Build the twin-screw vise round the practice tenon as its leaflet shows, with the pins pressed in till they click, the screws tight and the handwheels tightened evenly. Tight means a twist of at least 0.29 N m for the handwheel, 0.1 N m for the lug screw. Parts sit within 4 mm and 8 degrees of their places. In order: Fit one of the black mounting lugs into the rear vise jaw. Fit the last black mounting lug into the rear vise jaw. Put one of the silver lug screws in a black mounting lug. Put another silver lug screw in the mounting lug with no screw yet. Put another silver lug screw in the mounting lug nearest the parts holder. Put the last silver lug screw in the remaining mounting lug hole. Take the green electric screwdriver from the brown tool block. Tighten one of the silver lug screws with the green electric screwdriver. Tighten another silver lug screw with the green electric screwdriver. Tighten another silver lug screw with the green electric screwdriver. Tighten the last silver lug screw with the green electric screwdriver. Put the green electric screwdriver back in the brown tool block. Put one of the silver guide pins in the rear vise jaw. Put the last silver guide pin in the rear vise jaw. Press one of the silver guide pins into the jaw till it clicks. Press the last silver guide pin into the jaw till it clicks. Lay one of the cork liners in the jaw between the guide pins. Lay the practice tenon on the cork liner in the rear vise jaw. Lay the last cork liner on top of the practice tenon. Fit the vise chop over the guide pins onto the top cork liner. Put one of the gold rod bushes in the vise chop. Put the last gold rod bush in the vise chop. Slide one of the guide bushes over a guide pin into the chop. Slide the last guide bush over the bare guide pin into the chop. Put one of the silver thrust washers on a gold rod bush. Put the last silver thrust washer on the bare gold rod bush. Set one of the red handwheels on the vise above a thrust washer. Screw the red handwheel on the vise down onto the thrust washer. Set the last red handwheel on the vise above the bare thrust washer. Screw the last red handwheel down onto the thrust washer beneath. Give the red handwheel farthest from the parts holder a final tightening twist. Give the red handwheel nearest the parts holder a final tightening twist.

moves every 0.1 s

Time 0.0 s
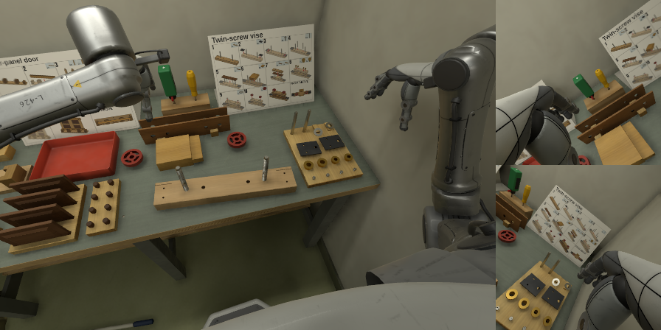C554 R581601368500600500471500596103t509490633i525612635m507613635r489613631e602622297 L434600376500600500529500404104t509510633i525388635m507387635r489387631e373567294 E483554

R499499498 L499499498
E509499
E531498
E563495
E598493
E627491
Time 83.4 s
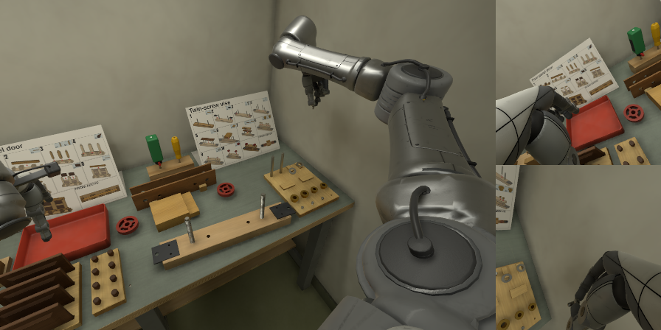C539 R552585442519592465556519581000t518539622i519562624m507548574r489545565e574546362 L385605339500600500563500422104t509510633i525388635m507387635r489387631e359571240 E461538

R492471498497481502500
R493473497497481501500
R494474495496481501500
R494474495496481501500
R494476495496481501500
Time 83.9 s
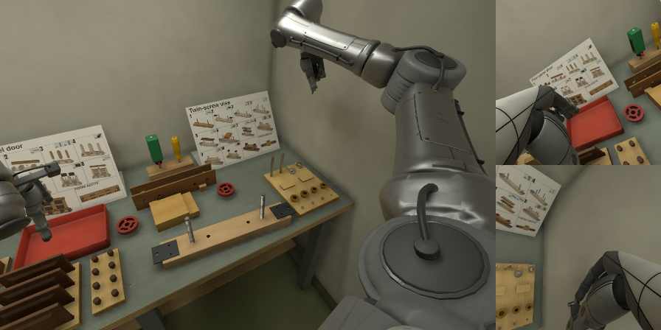C539 R549572442529590467526526593000t518539622i519562624m507548574r489545565e575540361 L385605339500600500563500422104t509510633i525388635m507387635r489387631e359571240 E461538

R494480494496481500500e499491499
R495483494496480500500e500491499
R496486493496480500500
R497487493496481500500
R496488493496481500500
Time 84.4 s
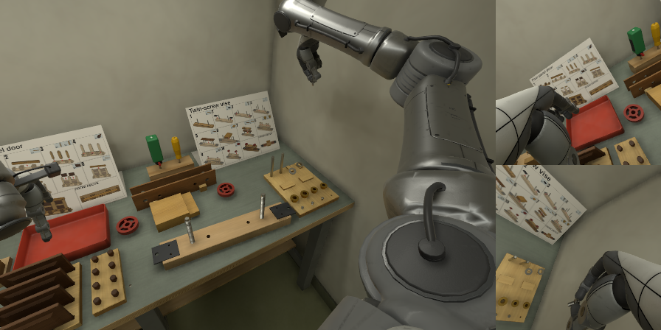C539 R547565440540587473493533594000t518539622i519562624m507548574r489545565e577536359 L385605339500600500563500422104t509510633i525388635m507387635r489387631e359571240 E461538

R496489494496481500500
R495492493495481500500
R495494494496481500500
R495496494496481500500
R496497494496481499500
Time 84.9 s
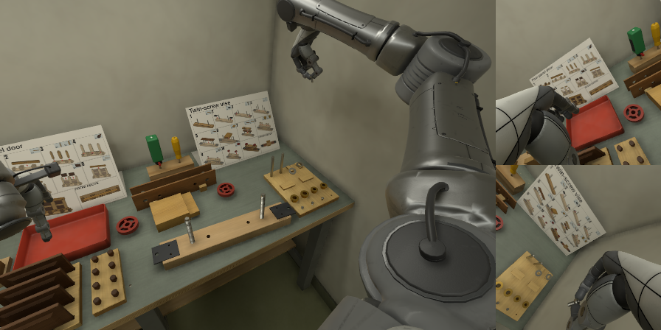C539 R545562438549585482462540583000t518539622i519562624m507548574r489545565e579535358 L385605339500600500563500422104t509510633i525388635m507387635r489387631e359571240 E461538

R497499494496480499500
R496500494496480500500
R495501494496481500500
R494503494496481500500
R493505494497481500500
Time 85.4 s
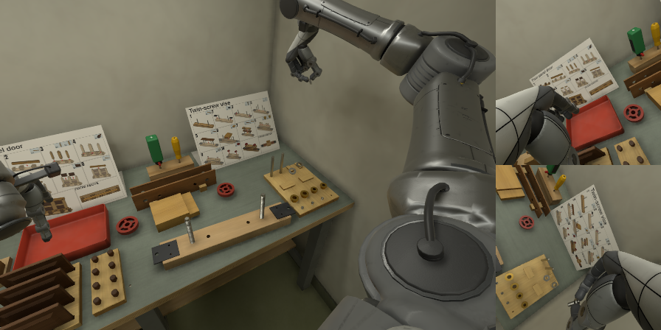C539 R543564436554584494436546562000t518539622i519562624m507548574r489545565e581534357 L385605339500600500563500422104t509510633i525388635m507387635r489387631e359571240 E461538

R493506494497481500500
R494507494496481500500
R494508494496480500500e499500500
R493509494496480501500
R492511494497481501500
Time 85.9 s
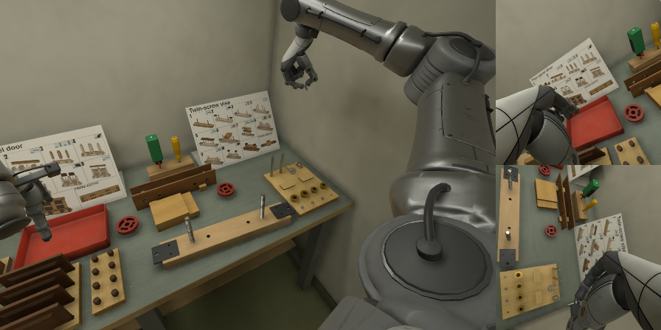C539 R539568435554584508419549534000t518539622i519562624m507548574r489545565e582534356 L385605339500600500563500422104t509510633i525388635m507387635r489387631e359571240 E461538

R491515494497481502500
R492517493496481502500
R492517493496481502500
R492517493496481502500
R491518493496481503500
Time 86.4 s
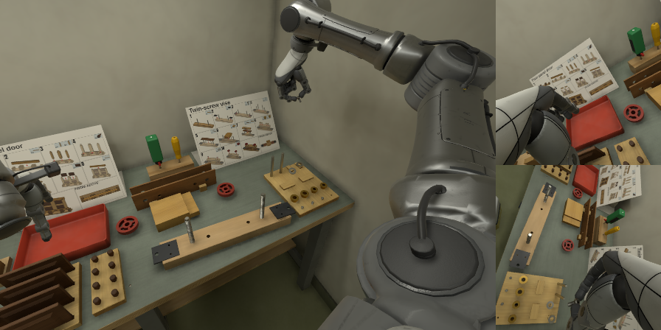C539 R535578433547586520412547501000t518539622i519562624m507548574r489545565e583537356 L385605339500600500563500422104t509510633i525388635m507387635r489387631e359571240 E461538

R490521492496481504500
R490524490496481505500
R491527489496481505500
R491527489496481505500
R491527489496482505500
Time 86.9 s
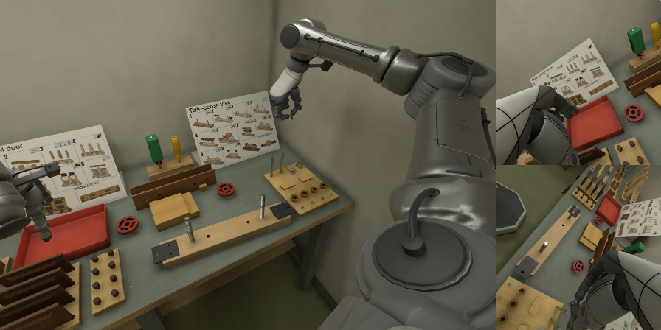C539 R530590429533591526413540471000t518539622i519562624m507548574r489545565e585541356 L385605339500600500563500422104t509510633i525388635m507387635r489387631e359571240 E461538

R491528488496482506500
R492532486496482508500
R492535484496483510500
R494537482496484510500e502514501
R494538480496484510500e502515500
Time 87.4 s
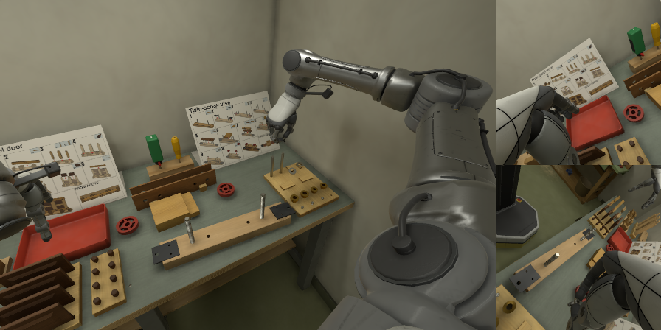C539 R525608423512596527422525443000t518539622i519562624m507548574r489545565e587548356 L385605339500600500563500422104t509510633i525388635m507387635r489387631e359571240 E461538

R495538479496484511500e502517500
R497539477495485512500e503520498
R499541474495487514500e505521496
R501544472496489516500e509523494
R502545473496489517500e506526495
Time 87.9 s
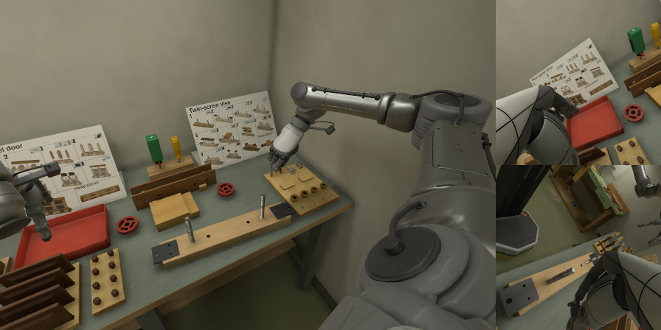C539 R522631409480596519436502423000t518539622i519562624m507548574r489545565e591556353 L385604339500600500563500422104t509510633i525388635m507387635r489387631e359571240 E461538

R503544477496490515500
R501543483497494510500
R500544487499497504500
R499538493500499501500
R500531496
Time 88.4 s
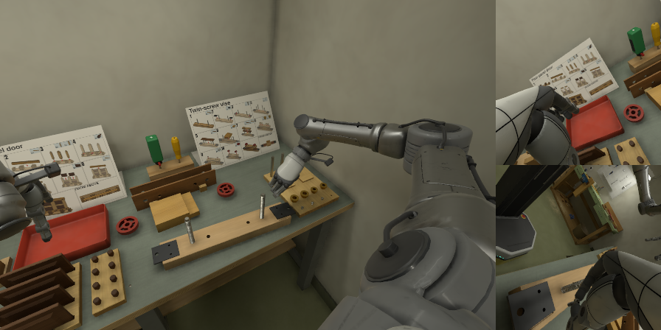C539 R522653403467594513443491418000t518539622i519562624m507548574r489545565e591570352 L385605339500600500563500422104t509510633i525388635m507387635r489387631e359571240 E461538

R500524498
R500517498
R500509498
hold
hold
hold
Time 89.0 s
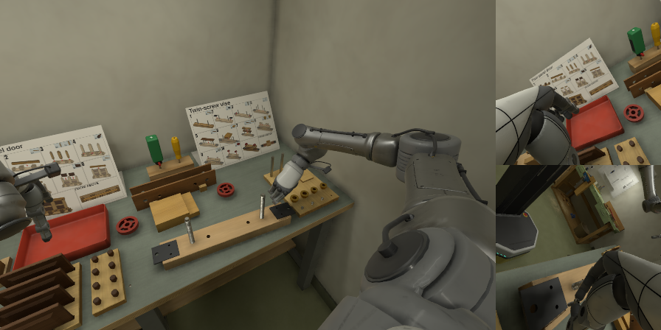C539 R522660403467594513443492418000t518539622i519562624m507548574r489545565e589576352 L385605339500600500563500422104t509510633i525388635m507387635r489387631e359571240 E461538

R499504498e494503504
R498510498
R498512498
R499510499
R500506499
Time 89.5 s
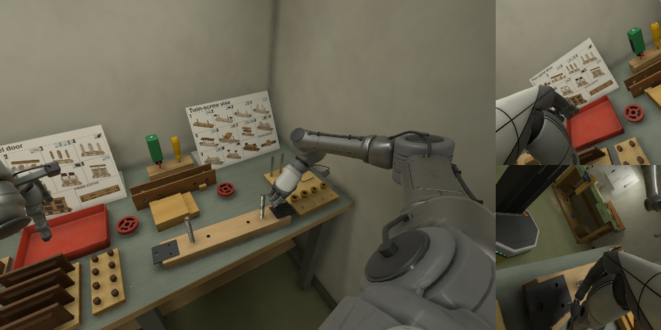C539 R521664403467594513443492418000t518539622i519562624m507548574r489545565e587578352 L385604339500600500563500422104t509510633i525388635m507387635r489387631e359571240 E461538

R500501498
hold
hold
R501500498
R502502498
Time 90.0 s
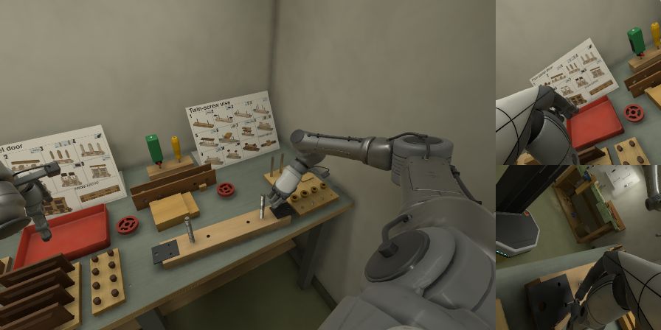C539 R522665403467594513443492418000t518539622i519562624m507548574r489545565e587578352 L385604339500600500563500422104t509510633i525388635m507387635r489387631e359571240 E461538

R501503498
hold
R499501499
R498500498
R498500498
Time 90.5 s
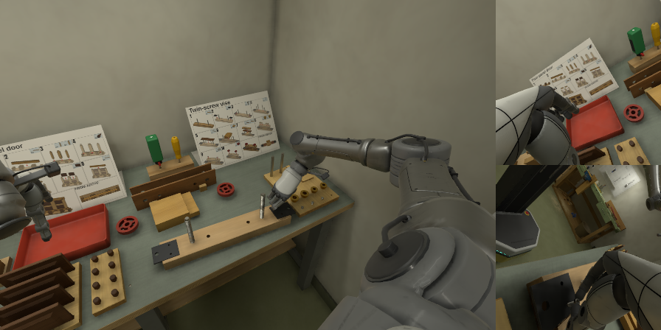C539 R522666403467594513443492418000t518539622i519562624m507548574r489545565e587579352 L385604339500600500563500422104t509510633i525388635m507387635r489387631e359571240 E461538

R498500498
hold
R500500499
R500500499
R500500498
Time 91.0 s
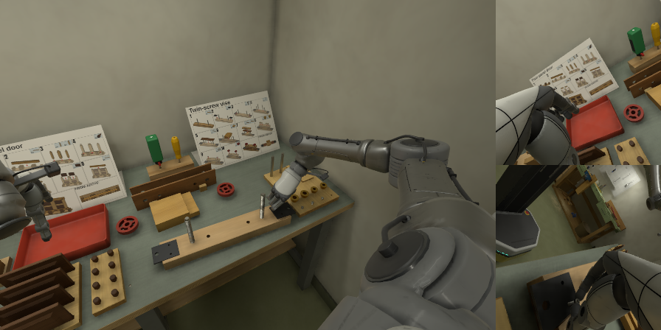C539 R521667403467594513443492418000t518539622i519562624m507548574r489545565e586580352 L385604339500600500563500422104t509510633i525388635m507387635r489387631e359571240 E461538

hold
hold
R500499499
hold
hold
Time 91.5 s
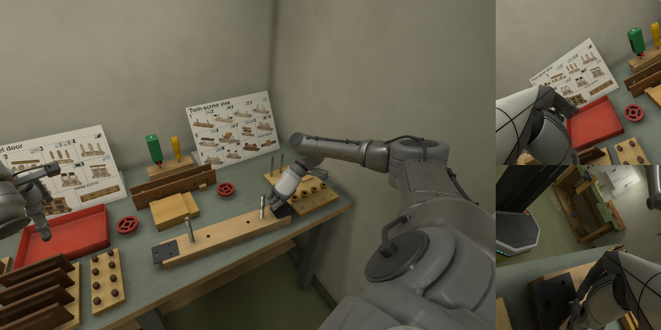C539 R521667403467594513443492418000t518539622i519562624m507548574r489545565e586580352 L385604339500600500563500422104t509510633i525388635m507387635r489387631e359571240 E461538

R499499498
R498499498
R498500498
R498501499
R499501499
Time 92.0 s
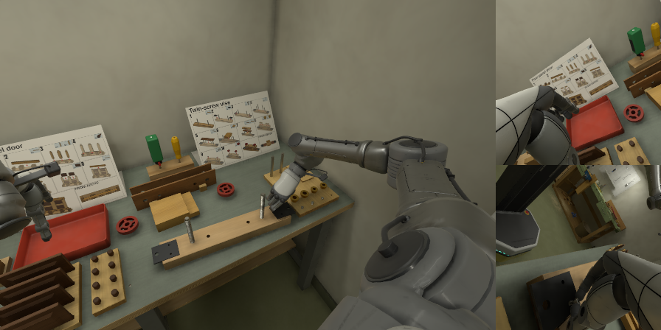C539 R520668403467594513443492418000t518539622i519562624m507548574r489545565e586580353 L385604339500600500563500422104t509510633i525388635m507387635r489387631e359571240 E461538

Rt499503499i500498499
R500500498t500501500i500499500
Rt500499500i500501500
hold
Rt500499500i500502500
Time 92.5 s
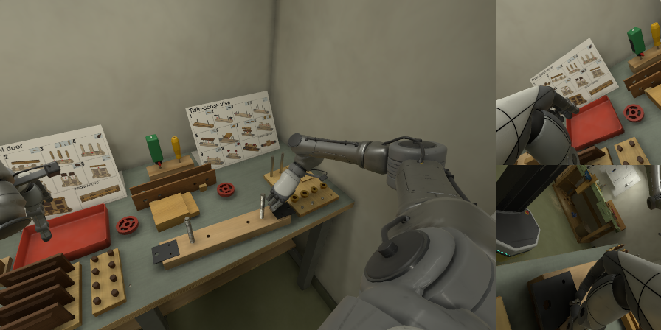C539 R520668403467594513443492418001t518538622i519563624m507548574r489545565e585581353 L385604339500600500563500422104t509510633i525388635m507387635r489387631e359571241 E461538

Rt500499500
Rt499497500i499504500
Rt499496500i499506501
Rt500497500
Ri499505501
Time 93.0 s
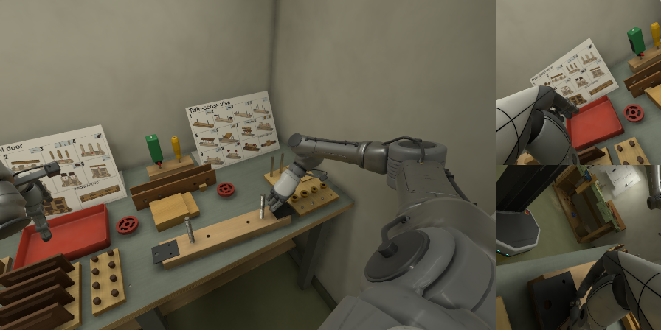C539 R520668403467594513443492418007t517534622i518568624m507548574r489545565e585581353 L385604339500600500563500422104t509510633i525388635m507387635r489387631e359571241 E461538

hold
hold
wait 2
R500498499i500500501
Ri500499500
hold
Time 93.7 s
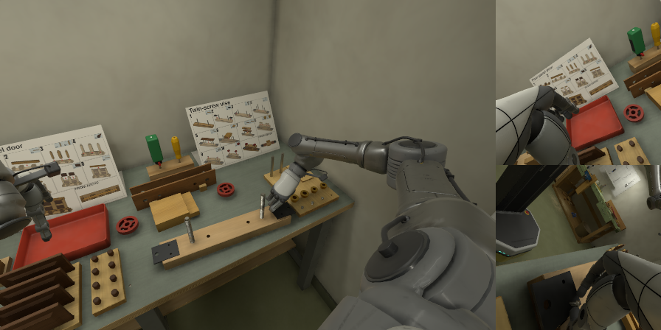C539 R521668403467594513443492418008t517534622i518570624m507548574r489545565e585581353 L385604339500600500563500422104t509510633i525388635m507387635r489387631e359571241 E461538

hold
R500498499i500499500m500500502r500499502
R501498500
Rm500500502r500499503
R500498499m500500502r500500503
Rm500499504r500500503
hold
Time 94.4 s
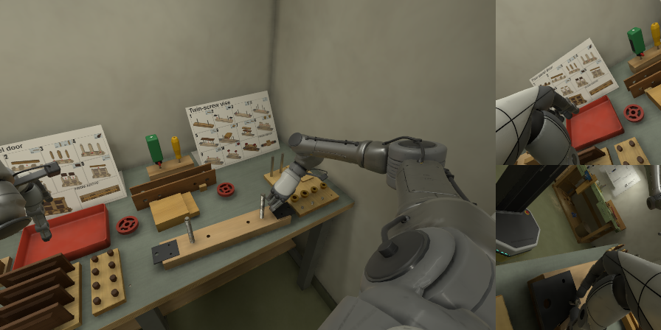C539 R521668403467594513443492418007t517534622i518568624m507547578r489544570e585581353 L385604339500600500563500422104t509510633i525388635m507387635r489387631e359571240 E461538

Rt500501500i500498500r500500502
Rt501505500i501494500
hold
Rt501505500i501494500
Rt501505500i501494500
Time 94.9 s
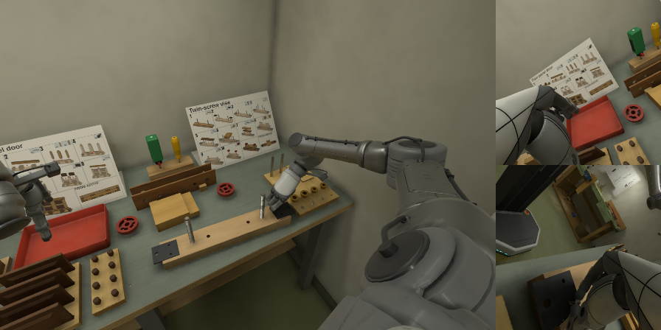C539 R521668403467594513443492418000t518539622i519563625m507546579r489544571e585581353 L385604339500600500563500422104t509510633i525388635m507387635r489387631e359571240 E461538

Rt500501500i500498499
Rt500502499i500497498m500501499r500500498
Ri500497497m500500497r500500497
Rt501505498i501495498r500500497
Rm500500497r500500497
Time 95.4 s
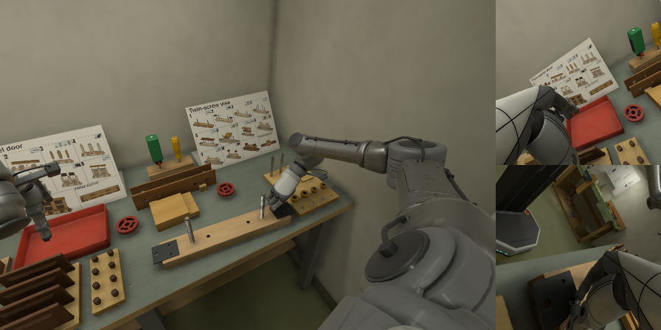C539 R521668403467594513443492418000t518539622i519562624m507547577r489544568e585581353 L385605339500600500563500422104t509510633i525388635m507387635r489387631e359571240 E461538

hold
Rm500501497r500501498
hold
hold
R501499498
R502498497
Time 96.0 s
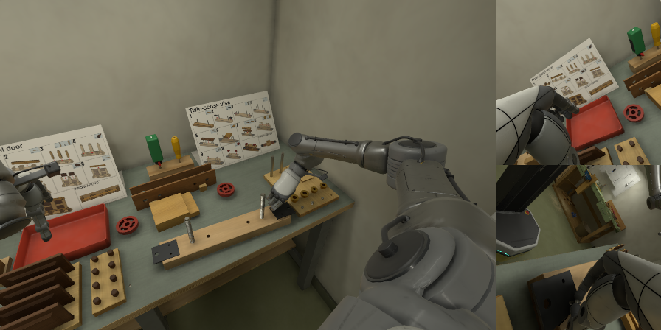C539 R521668403467594513443492418000t518539622i519562624m507548574r489545566e585581353 L385604339500600500563500422104t509510633i525388635m507387635r489387631e359571240 E461538

R503498496
R503498497
R501496498
R500494498
R500493498
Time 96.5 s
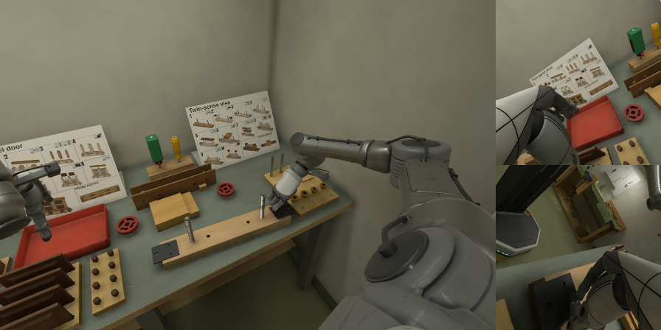C539 R522667402467594513443492418000t518539622i519562624m507548574r489545566e587580352 L385604339500600500563500422104t509510633i525388635m507387635r489387631e359571240 E461538

R500492498
R499490498
R499490499
R500493499
hold
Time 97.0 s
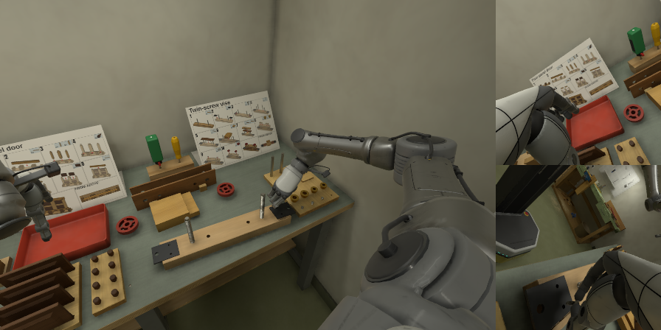C539 R522663402467594513443492418000t518539622i519562624m507548574r489545566e588577352 L385604339500600500563500422104t509510633i525388635m507387635r489387631e359571241 E461538

hold
hold
hold
R500489498
R500477498e502486503
R500465499e505478502
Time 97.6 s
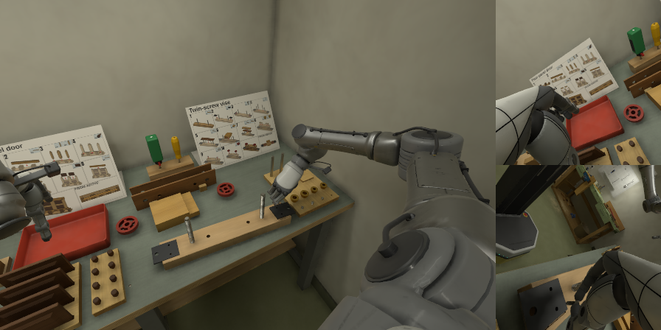C539 R522658402468594513443492418000t518539622i519562624m507548574r489545566e589574352 L385604339500600500563500422104t509510633i525388635m507387635r489387631e359571240 E461538

R500456499e507475500
R500448498e508472499
R499444498e508470498
R493445496500502501500e506472498
R485451492500505502500
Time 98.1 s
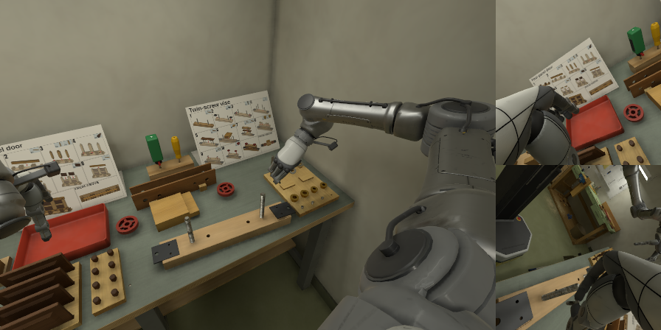C539 R520632401467593515442492419000t518539622i519562624m507548574r489545566e595559350 L385605339500600500563500422104t509510633i525388635m507387635r489387631e359572240 E461538

R470468485502510503500
R457487479503515504500
R449497476504518505500
R447500475504519506500e499496501
R447500475505518506500e495497504
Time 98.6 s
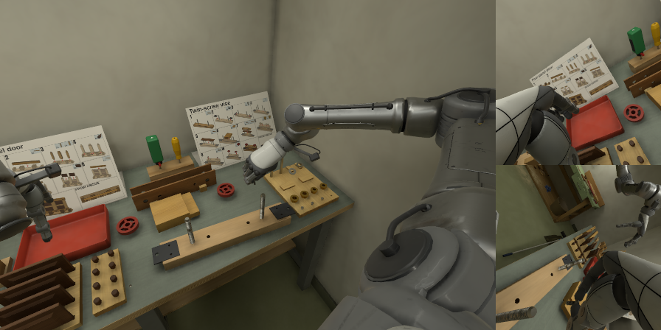C539 R500628393468591527424492436000t518539622i519562624m507548574r489545566e598552348 L385605339500600500563500422104t509510633i525388635m507387635r489387631e359572241 E461538

R449500476505518505500e491496507
R454499479505515505500e487500510
R461498482504512505500e489512509
R465498484504509504500e491532507 Le501501502
R463500486504510503500e490556505
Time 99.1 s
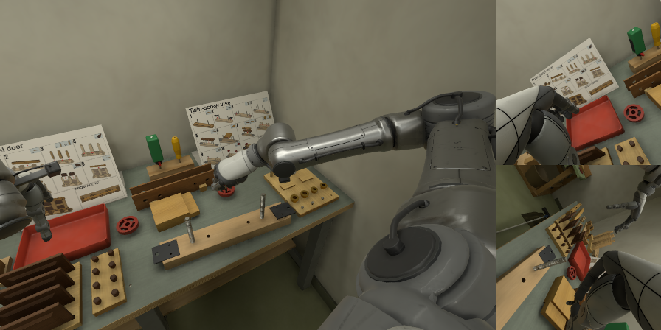C539 R477627384472587541410491457000t518539622i519562624m507548574r489545566e593555352 L385605339500600500563500422104t509510633i525388635m507387635r489387631e359571241 E461538

R453501489505513503500e479581505
R445501491506517503500e461590506
R441500490507519503500
R441499485508519503500
R444499475508519502500
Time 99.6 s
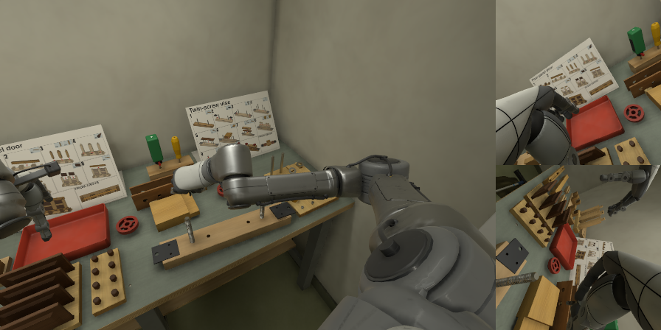C539 R450627379483581556402491483000t518539622i519562624m507548574r489545566e573593354 L385604339500600500563500422104t509510633i525388635m507387635r489387631e360571241 E461538

R449501467508519501500
R455504462508519500500
R463514464507517500500
R475531474505511500500
R487545485
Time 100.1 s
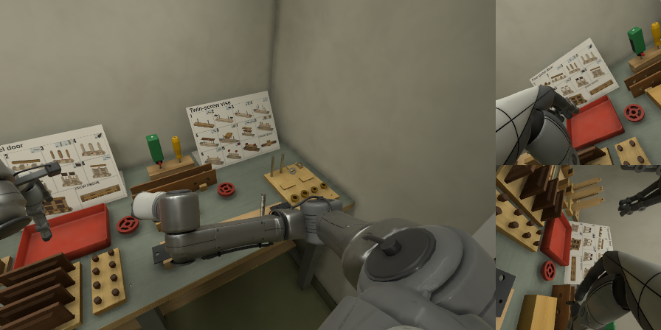C538 R433635365498576566401491508000t518539622i519562624m507548574r489545566e542618346 L385604339500600500563500422104t509510633i525388635m507387635r489387631e360571241 E461538

R496549494e500519481
R500545497e505514485
R501538499e505512487
R501531499e503510489
R501524499e502507492
